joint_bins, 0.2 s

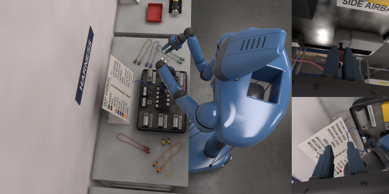R joints 37 7 129 45 -107 -106, 481 -332 351, 63 38 -68, -76 8 -65, 28. L joints -47 42 40 29 -98 -119, 356 -241 145, -53 -14 -84, 24 -97 1, 13. Torso joints 845. Base. Camera 172 714 1986, 18 -36 -91, -94 -34 -4

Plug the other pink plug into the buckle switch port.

128 128 128 128 128 128 77 128 131 119 128 134 125 0 128 128 128 128
